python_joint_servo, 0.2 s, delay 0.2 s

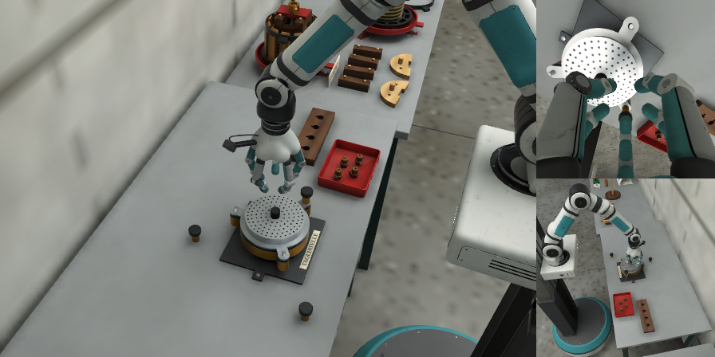R joints -6 32 112 0 36 113, 549 51 162, -1 0 -100, -30 -95 0, 48, tips 0 -32 147, 30 -10 147, 18 26 147, -19 26 146, -30 -10 146. Torso joints 833. Base. Camera 230 870 1010, 27 -67 -69, -92 -39 2
arm.servo_j([-0.103, 0.562, 1.948, 0.000, 0.635, 1.976])
arm.gripper.move(0.048)
arm.move_thumb(0.000, -0.032, 0.147)
arm.move_index(0.030, -0.010, 0.147)
arm.move_middle(0.018, 0.026, 0.147)
arm.move_ring(-0.019, 0.026, 0.146)
arm.move_little(-0.030, -0.010, 0.146)
torso.move(0.833)
base.move(0.000, 0.000, 0.000)

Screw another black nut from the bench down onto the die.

arm.servo_j([-0.166, 0.678, 1.735, -0.002, 0.725, 1.263])
arm.move_thumb(0.000, -0.033, 0.146)
arm.move_middle(0.019, 0.026, 0.147)
arm.move_ring(-0.019, 0.026, 0.147)
